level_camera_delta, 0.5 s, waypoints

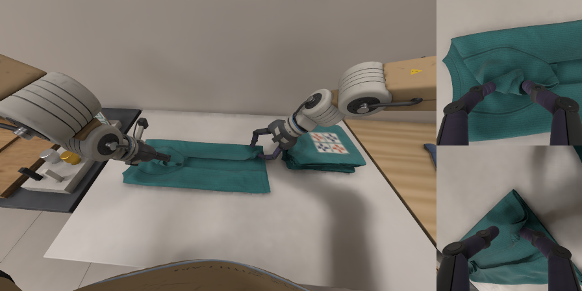R 140 407 326, -43 88 19, 56 43 -71, 28, tips 0 -23 146, 0 22 146. L -202 397 284, 9 88 46, 98 0 -18, 38, tips 0 27 146, 0 -27 146. Base. Head 5 49. Camera 445, 0 76 65, 100 0 0

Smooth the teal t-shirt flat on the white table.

R500504499493499492499t500499500i500500500 L501494501498499500488t500494500i500506500 B500500500
